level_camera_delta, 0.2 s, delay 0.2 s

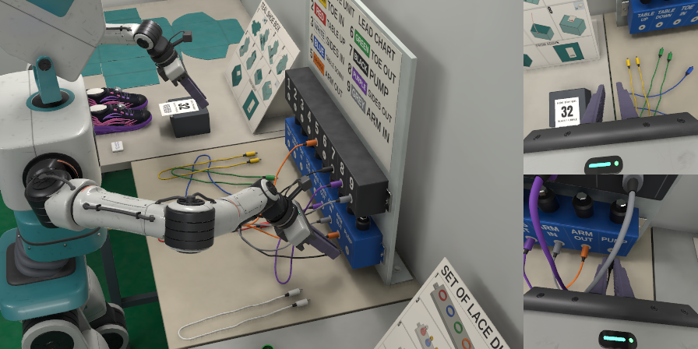R 141 1124 1252, 63 76 17, 26 0 -97, 12. L -193 1025 1792, 49 86 13, 27 0 -96, 26. Base. Camera 2047, -1 58 81, 100 2 0

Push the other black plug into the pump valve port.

R499498500499500505488 B500500500
